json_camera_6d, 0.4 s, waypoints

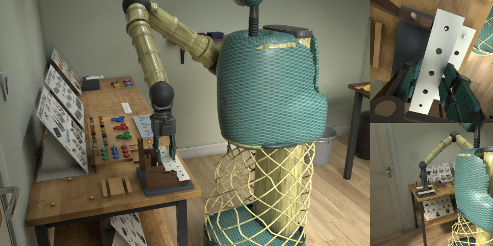R -73 116 1394, 3 93 35, 96 -12 24, 39. Base. Camera 711, -3 -93 -36
{"arm": {"position": [-0.073, 0.116, 1.394], "rotation": [-0.265, -0.335, 0.904, 0.964, -0.122, 0.237], "gripper": 0.039}, "base": [0.000, 0.000, 0.000]}

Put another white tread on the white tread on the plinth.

{"arm": {"position": [-0.072, 0.133, 1.401], "rotation": [-0.266, -0.333, 0.905, 0.964, -0.120, 0.239], "gripper": 0.029}, "base": [0.000, 0.000, 0.000]}
